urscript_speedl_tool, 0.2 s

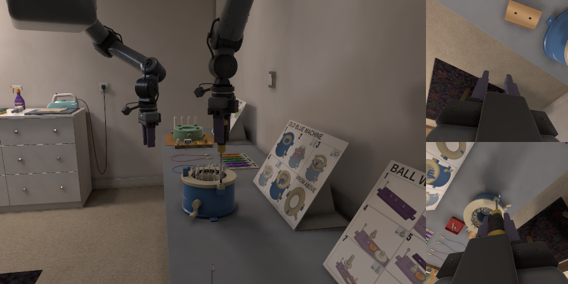R 27 204 923, 0 100 0, -45 0 -89, 30. L -245 284 1184, 0 100 0, 50 0 -87, 36. Base. Camera 473, 0 23 97, 100 -1 0

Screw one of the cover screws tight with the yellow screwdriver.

speedl(in_tool([0.000, -0.002, 0.000, -0.01, 0.00, 0.97]), a=5) # right
rq_move(255) # right
speedl(in_tool([0.000, 0.000, 0.000, 0.00, 0.00, 0.00]), a=5) # left
rq_move(157) # left
set_base([0.000, 0.000, 0.00])
